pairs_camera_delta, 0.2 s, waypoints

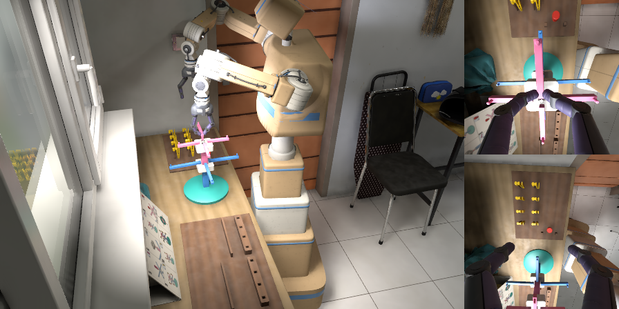R -186 -287 1883, 0 83 56, 97 -14 20, 90, tips 0 -53 146, 0 53 147. L -127 -94 1687, -3 81 58, 96 -13 23, 5, tips 0 9 144, 0 -12 146. Base. Camera 1177, -1 -82 -57

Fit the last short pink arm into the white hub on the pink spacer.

R: position x=+0 y=+0 z=+0 rotation rx=+0.1 ry=+0.0 rz=+0.0 grip=-1 thumb thumb_x=+0 thumb_y=-1 thumb_z=+0 index index_x=+0 index_y=+0 index_z=+0 | L: position x=+0 y=+5 z=+3 grip=-5 thumb thumb_x=+0 thumb_y=-28 thumb_z=-19 index index_x=+0 index_y=+43 index_z=-31 | base forward=+0 left=+0 turn_left=+0.0
